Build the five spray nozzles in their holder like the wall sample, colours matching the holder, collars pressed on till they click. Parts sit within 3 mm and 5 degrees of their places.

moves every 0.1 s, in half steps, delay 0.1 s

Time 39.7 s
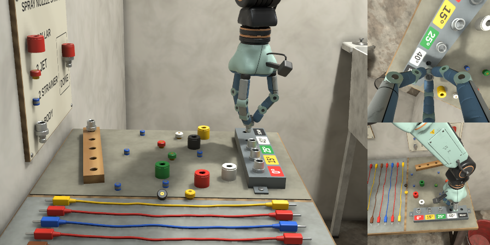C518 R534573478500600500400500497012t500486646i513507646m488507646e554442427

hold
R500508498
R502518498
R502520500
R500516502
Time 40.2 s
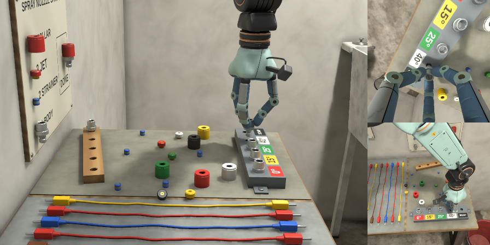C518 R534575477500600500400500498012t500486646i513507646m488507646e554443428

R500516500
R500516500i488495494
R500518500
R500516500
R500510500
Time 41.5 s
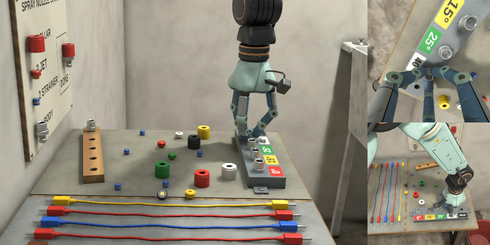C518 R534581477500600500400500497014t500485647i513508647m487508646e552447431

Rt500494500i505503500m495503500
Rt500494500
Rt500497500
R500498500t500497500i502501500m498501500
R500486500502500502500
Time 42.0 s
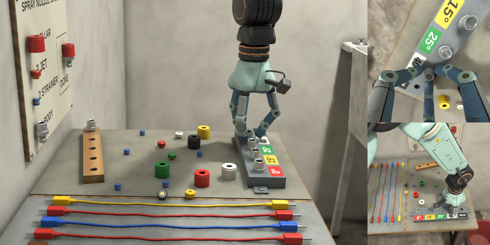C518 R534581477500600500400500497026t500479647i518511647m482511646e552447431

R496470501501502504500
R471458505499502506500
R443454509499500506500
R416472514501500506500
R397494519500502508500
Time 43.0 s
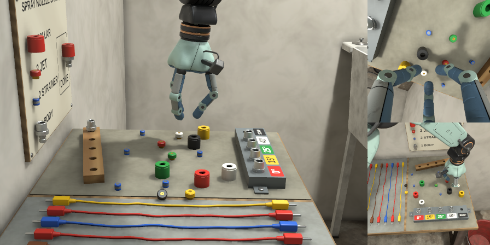C518 R495572484488599500401488500029t500477647i519511647m481511646e540455430

R392508520500502508500
R392506520500502510500
R394506520502502511500
R399506519502502511500
R405506518500502508500
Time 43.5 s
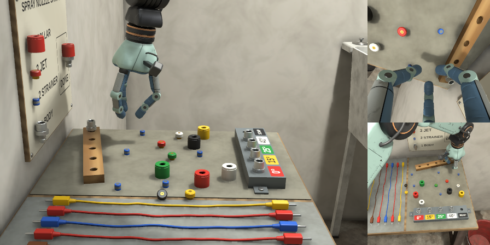C518 R468574489482598500402482501029t500477647i519511647m481511646e530469433

R430506515500502508500
R458504508
R481500504501500504500
hold
hold
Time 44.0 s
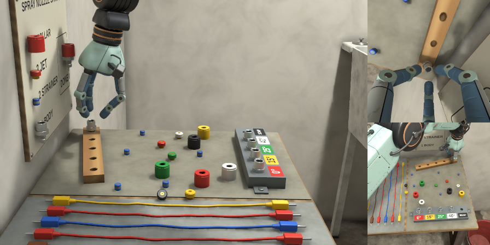C518 R451575492477597501403477502029t500477647i519511647m481511646e524482435

hold
hold
R496518501t500505500i495497500m504498500
R492536500
R494534499t500505500m504498500
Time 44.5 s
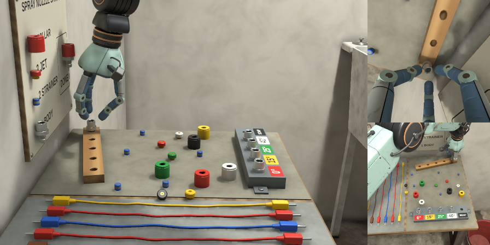C518 R451579492477597501403477502023t500480647i516510647m483510646e523485436

R498516500t500505500i495497500m504497500
R500506500t500505500i495497500m504497500
Rt500505500i495497500m504497500
Rt500501500i498499499m501500500
R500498500t500504497i494496496m505497497
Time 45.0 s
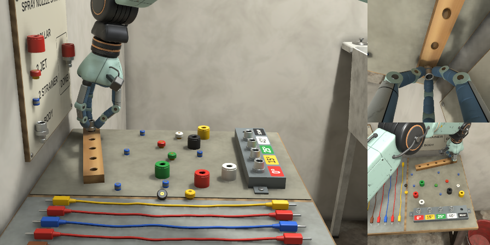C518 R450581492476597501403476502014t500485647i513508648m486508647e523486436

R500488500t500507496i490494494m509495495
R506474499t500509495i488493493m511494493
R537470499500500498500m511494494
R572474497m510495495
R594482498498500498500
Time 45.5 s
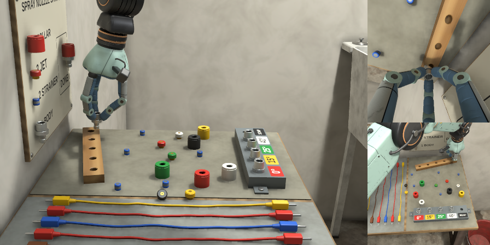C518 R456576492477597501403477502012t500486646i512507647m487507646e525480435

R604490498499500496500
R609496496
R611496497501500496500
R609496496499500494500
R609496496
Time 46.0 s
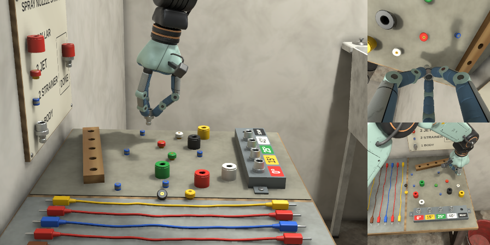C518 R488574491480598501402480502012t500486646i512507647m487507646e540459434

R606496498499500496500
R611496497t500507497i491495495m508495496
R609496496499500496500i489494494m509494495
R609496496499500494500t500506498i492496496m506496497
R600498497t500507497i491495495m507496496
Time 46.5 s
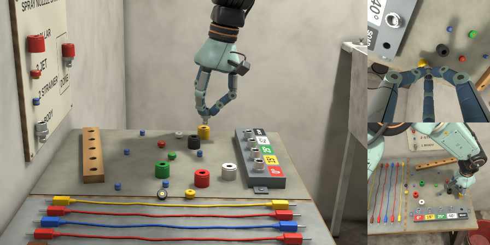C518 R518573490483599501402483502012t500485646i512507646m487507646e552449434

R592498497499500496500i490494495m509495496
R565498498i491495495m508496496
R541498500501500496500t500506497i493496496m507497497
R518500499t500507497i492495496
Rm507496496
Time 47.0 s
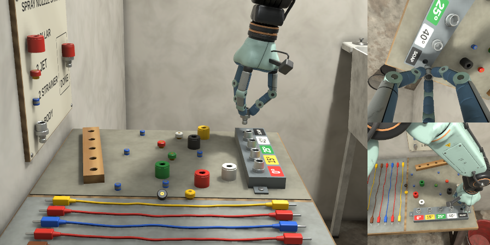C518 R534572490485599501401485502013t500485646i512507647m487507646e559445434

R500500500
hold
hold
R500508500
R500518498
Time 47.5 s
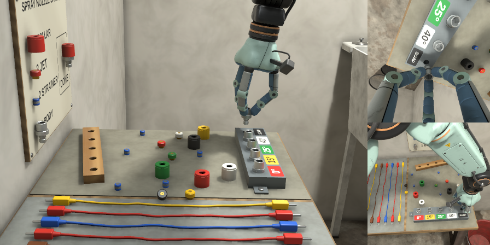C518 R534573490486599501401486502012t500486646i512507647m487507646e559446434

R500520498
R500516500
R500516500
R500516500
R500518500
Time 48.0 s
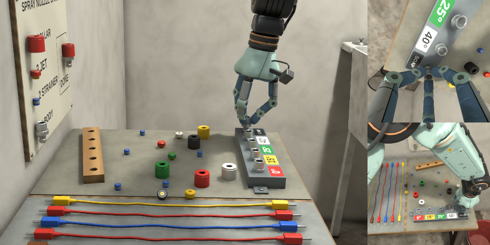C518 R535578490486599501401486502012t500486646i512507647m487507646e558448436

R498516500
R498510500
hold
hold
Rt500506497m506496497
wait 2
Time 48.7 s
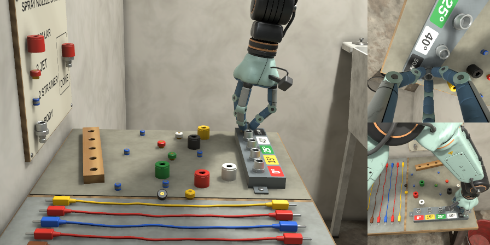C518 R534580490486599501401486502012t500485646i512507647m487507646e557450438

Rt500503499i496498498m503498499
R500502500t500501500i500500501m501500500
Rt500498500i502501500m498501500
Rt500496500i504502500m497502500
Rt500494500i506503499m495503500
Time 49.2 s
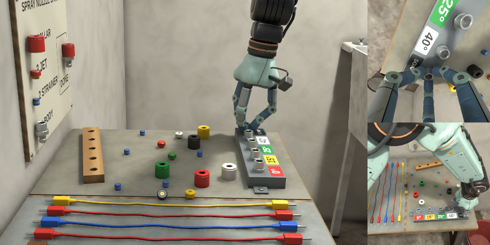C518 R534581490486599501401486502015t500484647i513508647m486508646e557450438

Rt500495500
Ri503502500m498502500
R500498500t500501500i500501500m501500500
R500486500i499500500
R496470501500500498500
